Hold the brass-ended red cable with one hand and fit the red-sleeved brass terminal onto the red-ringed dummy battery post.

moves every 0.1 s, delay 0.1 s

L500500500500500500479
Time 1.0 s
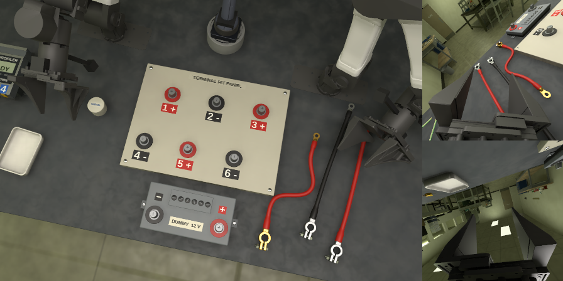C574 R414698321483542411598494479075 L573700297437535430459561568075

L499499498499501497500
L497498495498504493500
L492498491497508488500
L487497486496512484500
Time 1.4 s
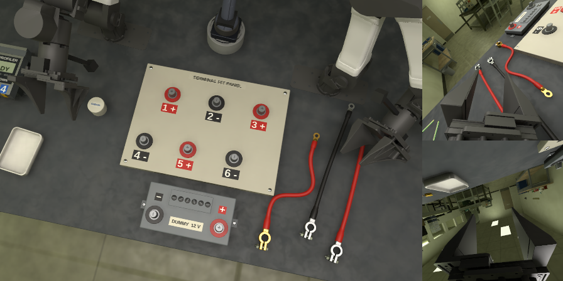C574 R414698321483542411598494479075 L572700296437538432465564568054

L484498483495515480500
L482500481494517478500
L480502480493519477500
L479501479491519477500
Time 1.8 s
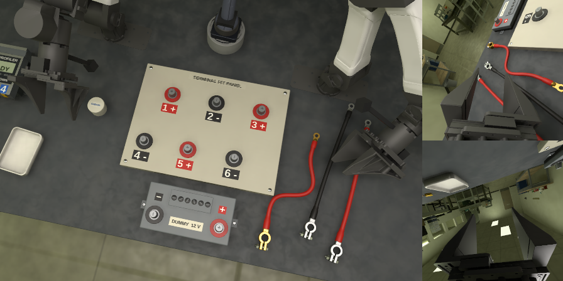C574 R414698321483542411598494479075 L565701291434551444497572569054

L480501478489519477500
L480503478489519477500
L480504478489519478500
L480504477488519478500
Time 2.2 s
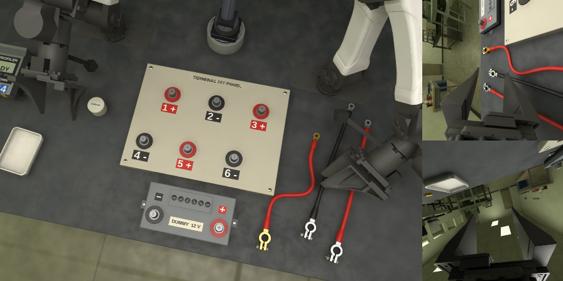C574 R414698321483542411598494479075 L557702284438564454537575555054

L480504477487519479500
L479504477486519479500
L479505478486519480500
L478506478486519480500
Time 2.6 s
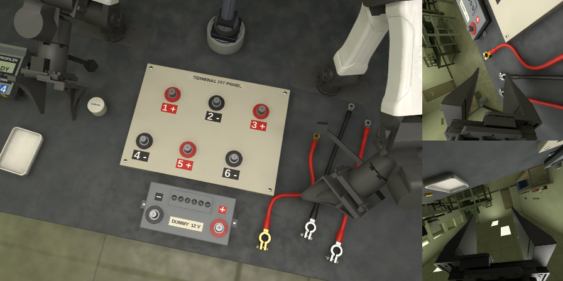C574 R414698321483542411598494479075 L549704277445573459569567528054

L478506478486519481500
L479507477485520481500
L480508477484520481500
L481509477483520482500
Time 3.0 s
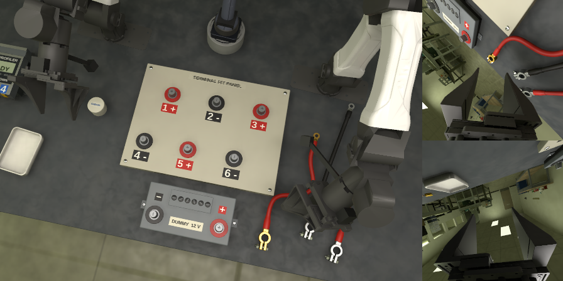C574 R414698321483542411598494479075 L541707270454578458587549496054

L482510479483519483500
L483511480483518484500
L485513482484517485500
L488516486486516486500
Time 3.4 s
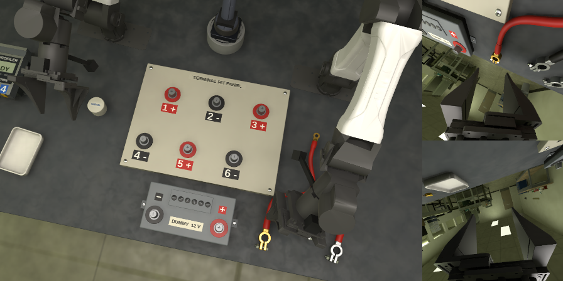C574 R414698321483542411598494479075 L535712263460578452590525465054

L491516490488513488500
L492515493491511490500
L494514495493508492500
L497512497495506494500
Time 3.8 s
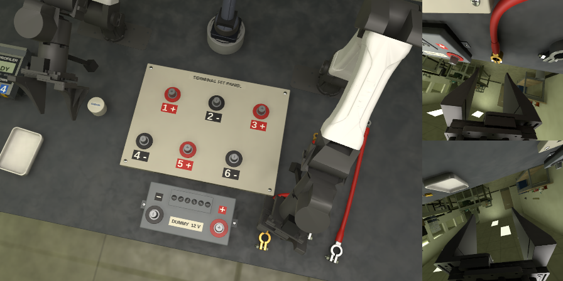C574 R414698321483542411598494479075 L531716258462575446585505448054

L499510500
L499507500499502498500
hold
hold
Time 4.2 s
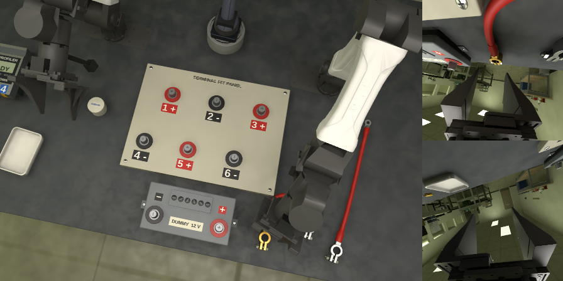C574 R414698321483542411598494479075 L531717257463574444583500444054

hold
L497511495500502498500
L494517488499503497500
L494522486499504496500
L494522488499504496500
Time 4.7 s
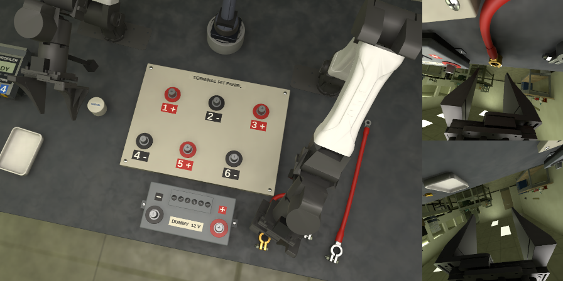C574 R414698321483542411598494479075 L530721256463575445582498443054

L496518493499502497500
L498514497500501499500
L499508499
hold
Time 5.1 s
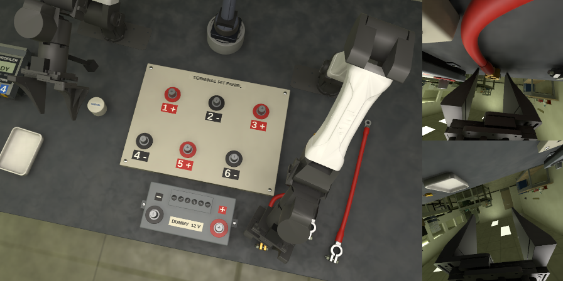C574 R414698321483542411598494479075 L529727254464576446580496441054

hold
L501508503502500498460
L501508503502501498460
L501507502501500498460
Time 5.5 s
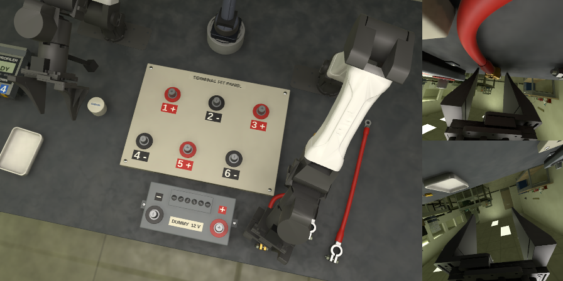C574 R414698321483542411598494479075 L529727253464576446580496441045

L502507502501500498490
L503507502501500498490
L502507502501501498490
hold
hold
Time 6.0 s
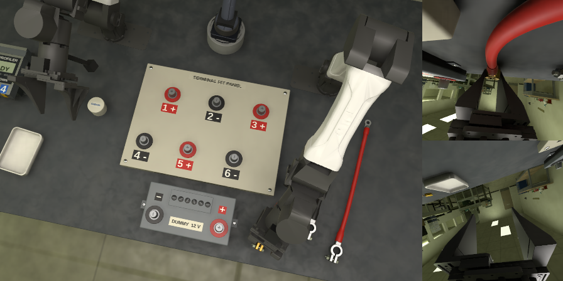C574 R414698321483542411598494479075 L529727253464576446580496441027

L499489499499496500500
L497471497498491501500
L495452496497487501500
L492437494494485501500
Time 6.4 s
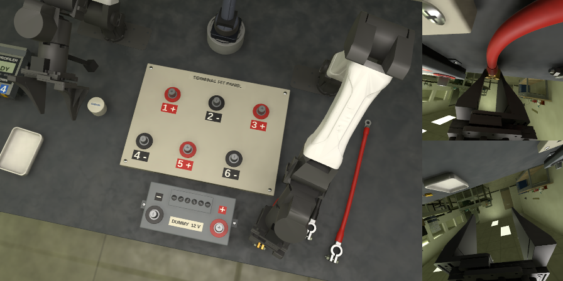C574 R414698321483542411598494479075 L529725255469578445585497447027

L489429493493486502500
L487431496493488503500
L485440500495491502500
L485452503497494501500
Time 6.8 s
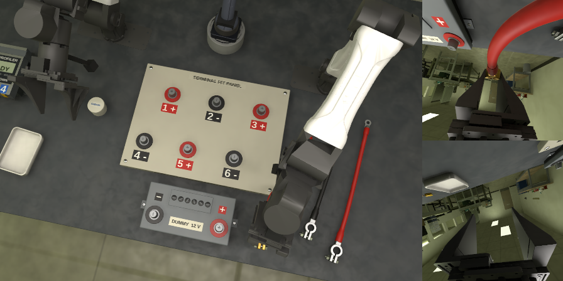C574 R414698321483542411598494479075 L526704254479576438593496463027

L488469502498497501500
L492482501498498501500
L495490499498499500500
hold
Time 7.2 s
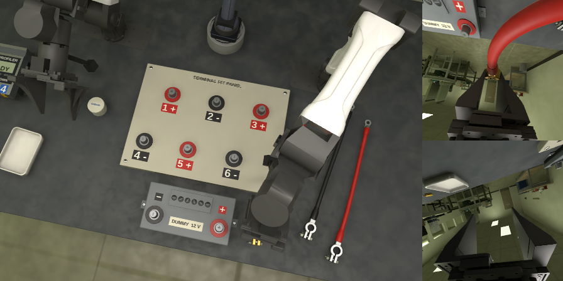C574 R414698321483542411597494479075 L522697256482576438594495467027

hold
hold
hold
hold
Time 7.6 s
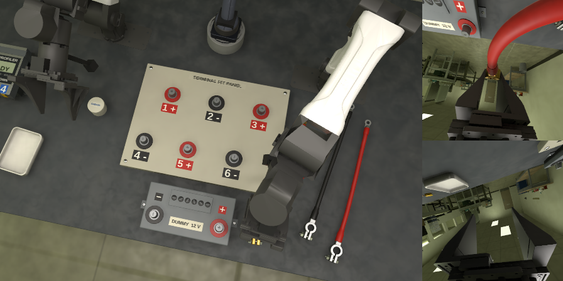C574 R414698321483542411598494479075 L522696256482576438594495467027

hold
R509498501501498499461 L494496499499496500500
R519497502502496498500 L491499501499492500500
R533496503504494498500 L486498503498487500500
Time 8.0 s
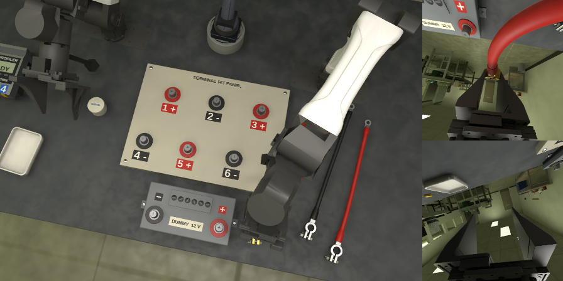C574 R416698321485543411598494480064 L522697257485577438595494470027

R544495503505492498500 L482496503497483500500
R551498504508490498500 L479495503497481500500
R553502506510489498500 L478495504497480501500
R553504508510489499500 L478495505497480501500
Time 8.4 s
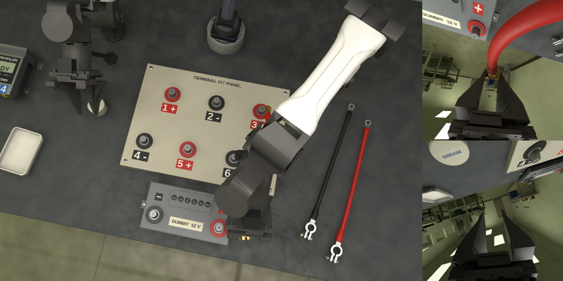C574 R433699322497552414599492492036 L516697259500576435599493492027

R552504509509489500500 L478496505497480500500
R552503509508489501500 L478500505496480500500
R552504508508489502500 L481505505495481500500
R553506507508489503500 L485511504493484499500
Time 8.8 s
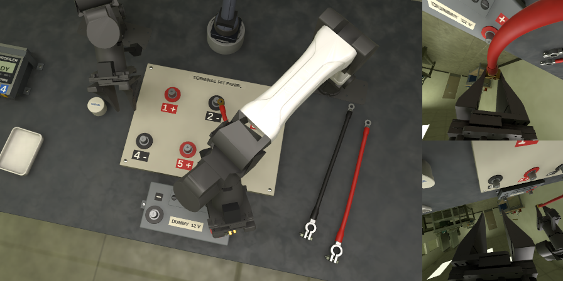C574 R454701326510561422599492507036 L508698262518574435598493519027

R554508507507489503500 L489515502491487498500
R555509504506489503500 L491515500488491498500
R554509501504489503500 L493512498487495499500
R551511497503489504500 L497511498488498498500
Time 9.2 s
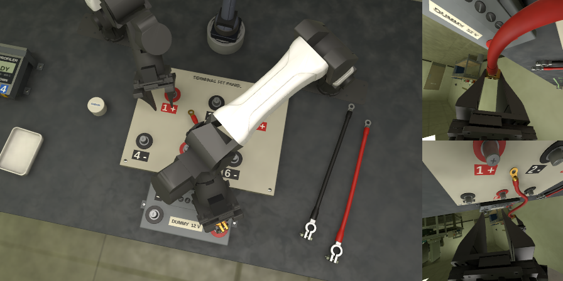C574 R474705328519569431597495522036 L504704263530565430594495535027

R544513495503489504500 L499509499491500497500
R532514493503491503500 L500504500494501498500
R521512492502493502500 L499499499495501499500
R511508492
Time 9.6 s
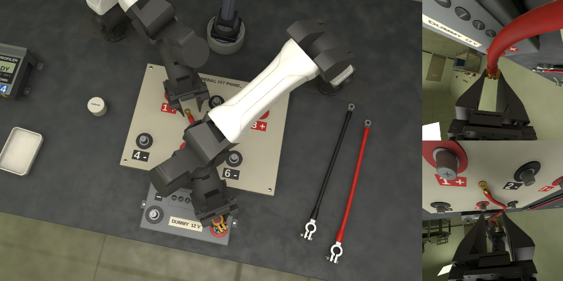C574 R489710327524574437594499534036 L504709263531559425593495535027

R505504492 L499493499
R503500494499499500500
hold
hold
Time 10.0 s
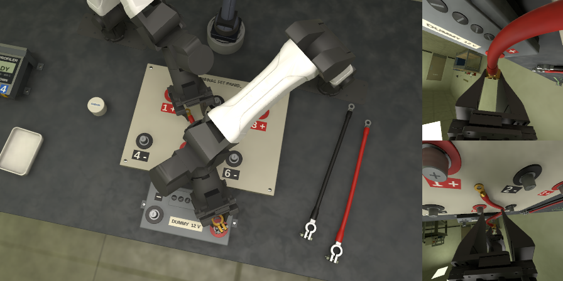C574 R490712325524574438593500536036 L504709263532558425593495535027

hold
R500508493500497501500
R499517489501495501500
R498524488501494502500
R497526491502493502500
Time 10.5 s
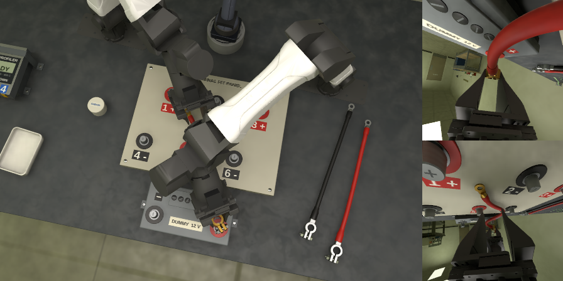C574 R490715323526575439592500539036 L504709263532558425593495535027

R498522495
R498515498
hold
hold
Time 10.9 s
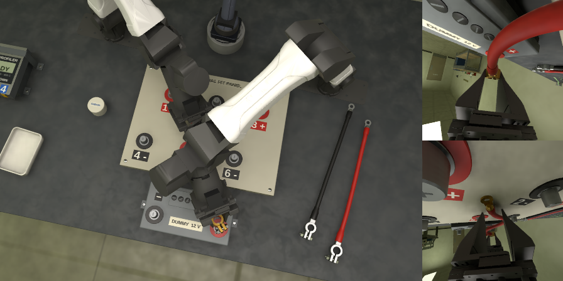C574 R490721320528576441590501544036 L504709263532558425593495535027

R498506501500499501471
hold
hold
R498506501
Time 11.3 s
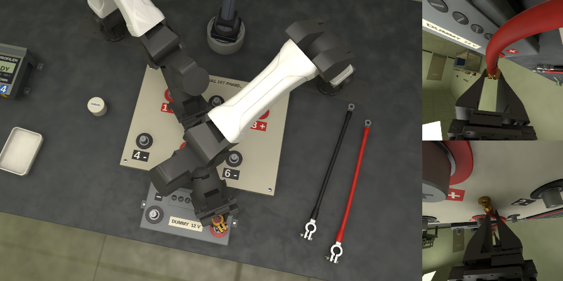C574 R490721320529575441589502545010 L504709262531557424593496536027

hold
hold
hold
hold
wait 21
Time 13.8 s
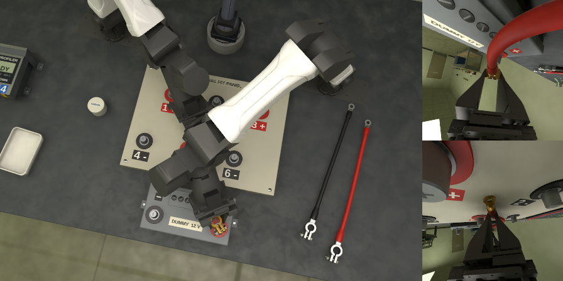C574 R490721320529575441589502545010 L503709262531557424593497536027

hold
hold
hold
hold
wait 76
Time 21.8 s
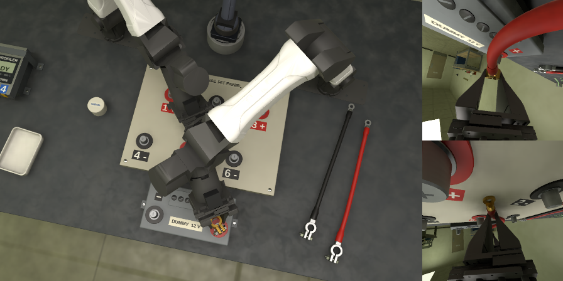C574 R490721320529575441589502545010 L503709262531557424593497536027

hold
hold
hold
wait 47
R499504500501501500500 L507499500501499496500
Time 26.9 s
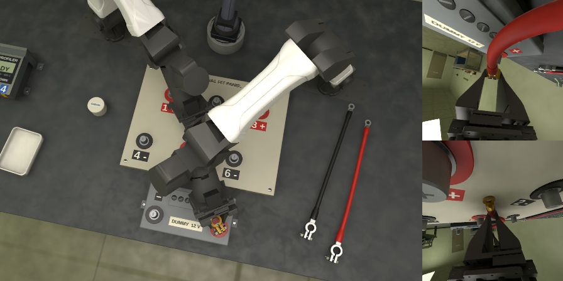C574 R490721320529575441589502545010 L503709262531557424593497536027

R500502498 L511503498502498494500
L509508498502499494500
L506512498502500496500
R501501497 L505513497
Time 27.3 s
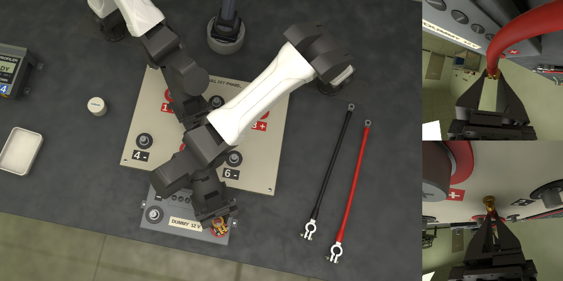C574 R490721320529575441589502545010 L505710261533557425593495537027

R501501497501501501500 L507512497502500497500
R502500496 L509510495
R502500495 L509507494502500497500
R502499494500501499500 L508505494504500498500
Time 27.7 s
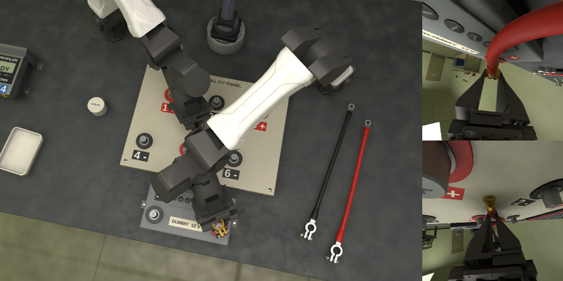C574 R490721320528576442589502545010 L505713260533558426593494536027

R503499495 L508506496507499499500
R503499495 L509511499512498501500
R503498494 L508517504516498502500
L507522511518498501500
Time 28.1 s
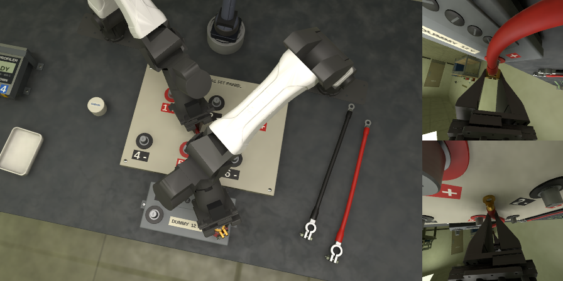C574 R490721319528577442589502545010 L505713260531565431593494536027

R502498495 L506528518519499499500
R501499496 L504529523517502496500
L504528527515503495500
L505528526514503495500
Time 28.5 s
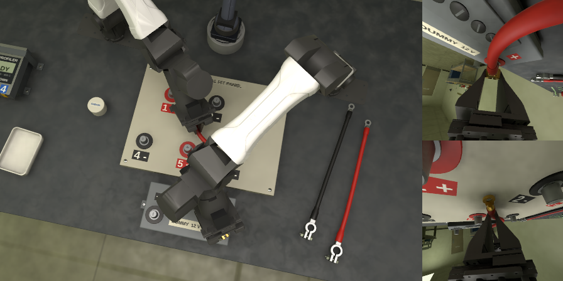C574 R491721318529576442589501545010 L505715260529572438593494537027

hold
L506528526
hold
L506529526
L509538526516503494500
L513547528518503493500
L517554535522504492500
L520565545527503490500
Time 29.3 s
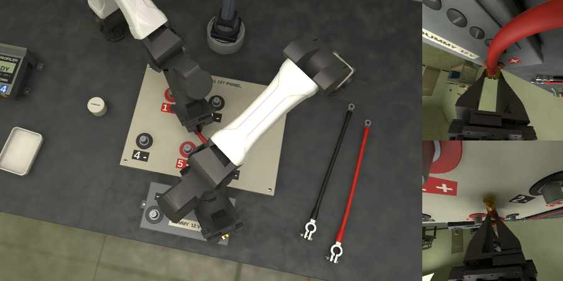C574 R491721318529576442589501545010 L505717260529573438593494537027

R500502497 L523576554533503489500
R499503497499501500500 L527584560537502487500
R500502497498502500500 L527589566540503487500
L529591566
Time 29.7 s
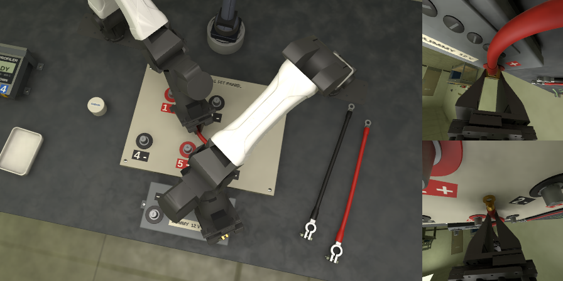C574 R491721318528576442589501546010 L506718260529573438593493536027

R499502498498502500500 L524580558535502488500
R499502498 L518566546528502490500
R499503498 L515554535522502492500
L512541524516501493500
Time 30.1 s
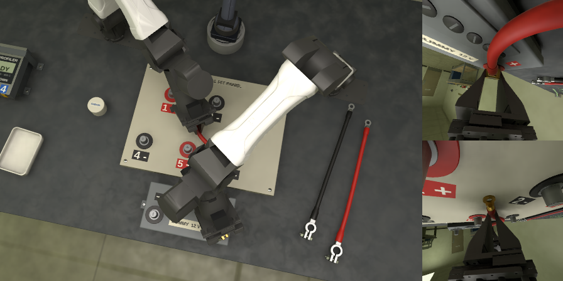C574 R492721319528576441589502545010 L505718260529573438593494536027

L509525516510501495500
L507509506504500496500
L503495498498500498500
L500481490493499500500
L500476487491499501500
L499473486490499501500
L499472486
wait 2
R500505500499500500500 L497484493495500501500
R499506502500500501530 L495493500498502501528
R499507501 L496495500499502501500
L497495500499501501500
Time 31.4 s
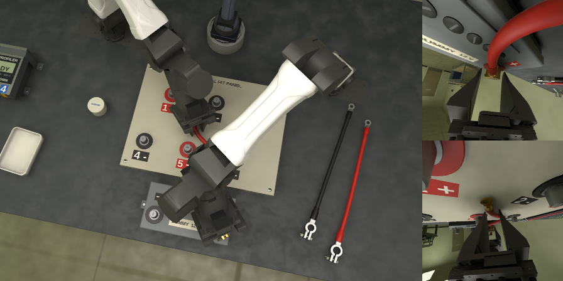C574 R490721318526576440589504544036 L505717259528572437593494536053

hold
R504505505 L499494501
R503496505 L499490501
R502485506501499498500 L500484503
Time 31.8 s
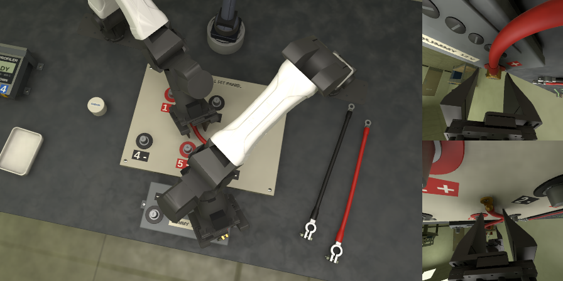C574 R491721318527575440589504545040 L505717259528572436593495535055

R499474512499497497500 L500477505499503500500
R497465517496494495500 L499471505498506499500
R492462521493492494500 L496466506496511500500
R486467526492492494500 L494464508494516501500
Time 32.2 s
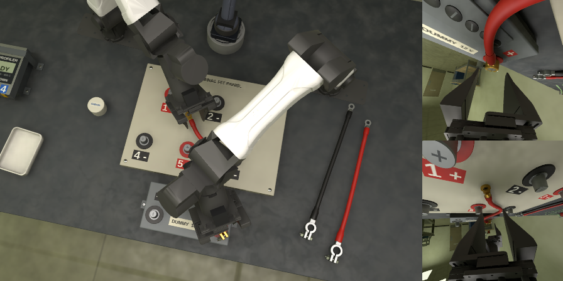C574 R490712323533573440587502549040 L505711261527571435595493531055

R483474530493492495500 L495465511494518501500
R482481529494493496500 L497469514495518500500
R486489522496495498500 L498474515496517500500
R492495515498496500500 L498479514496515500500
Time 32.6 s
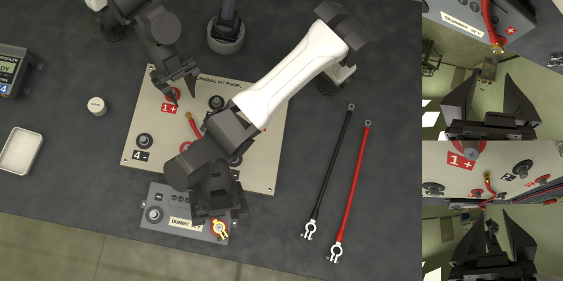C574 R484700332544562435583501556040 L504699265510566426599495509055

R496500509 L498485510497510500500
L499491507
L500495504500503501500
L500496503500502501500
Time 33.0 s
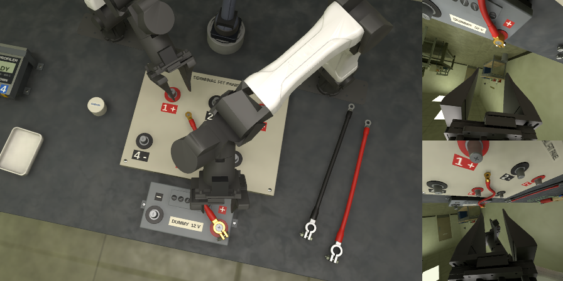C574 R483699334545561435582501558040 L503695267503564423600494499055

hold
hold
hold
hold
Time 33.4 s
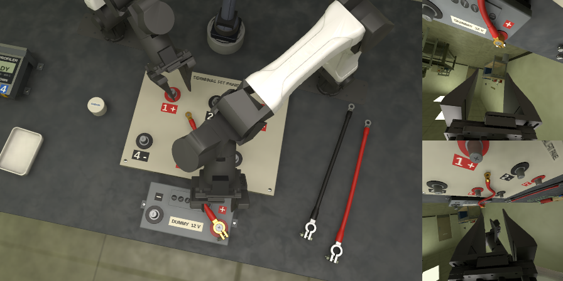C574 R483699334545561435582501558040 L503695268502564423600495498055

hold
hold
hold
hold
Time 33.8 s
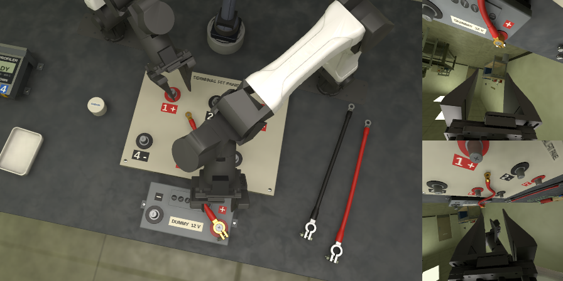C574 R483699334545561435582501558040 L503695268502564423600495498055

done
